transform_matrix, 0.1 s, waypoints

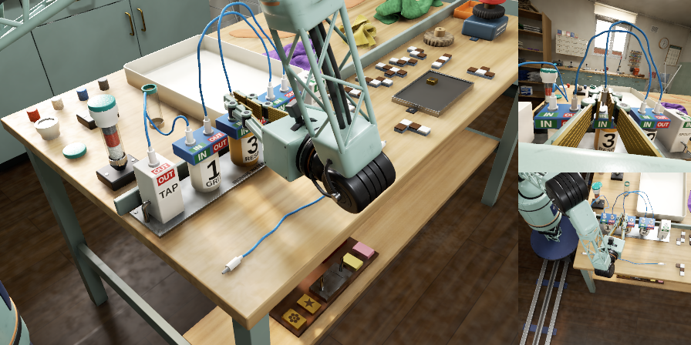R 655 -178 175, 16 99 -3, 99 -16 0, 12. Camera 98 -810 641, 55 57 -61, 69 -72 -5
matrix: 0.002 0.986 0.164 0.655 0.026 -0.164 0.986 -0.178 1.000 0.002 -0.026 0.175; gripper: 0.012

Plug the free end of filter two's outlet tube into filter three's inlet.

matrix: 0.003 0.986 0.164 0.654 0.026 -0.164 0.986 -0.179 1.000 0.002 -0.026 0.168; gripper: 0.000
